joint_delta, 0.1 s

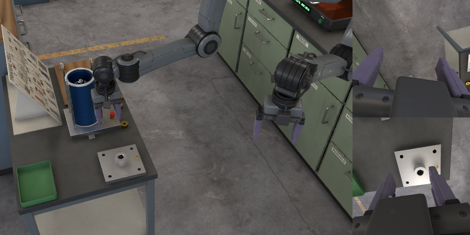R joints 1 2 57 87 20 -89 76, 238 -594 186, 0 0 -100, -46 89 0, 60. L joints 24 -12 -38 88 13 -115 28, 461 -55 392, 0 0 -100, 0 -100 0, 94. Torso joints 646. Base. Camera 1310 -266 1191, -74 -6 -67, -11 99 4

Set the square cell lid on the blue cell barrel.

R520487470445512560519500 B500500500
